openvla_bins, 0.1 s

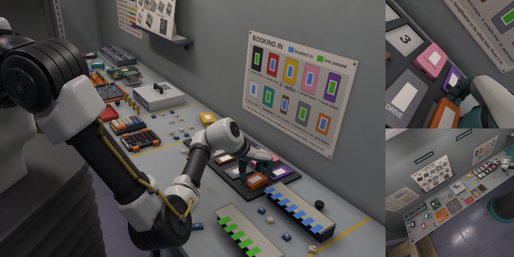R 192 151 955, 15 90 40, 84 -33 42, 62, tips 15 6 124, 24 83 125, 6 83 125, -10 43 56, -22 42 51. Base. Camera 634, 1 -87 -49

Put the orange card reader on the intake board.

127 128 129 128 128 128 125 128 128 128 128 128 128 128 128 128 128 128 128 128 128 128 128 128 128
